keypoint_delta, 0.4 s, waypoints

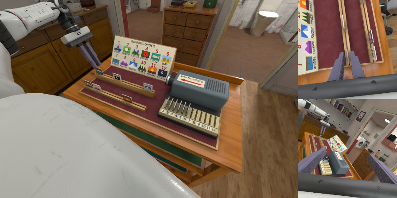R 372 110 19, -49 7 87, 78 -41 47, 128. L -275 360 559, 37 91 -17, -43 0 -90, 18. Base. Head 39 49. Camera 466, 0 75 66, 100 0 0

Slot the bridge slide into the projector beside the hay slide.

R500500500500500500500500500 L500521499509500517493500485 B500500500 E500500
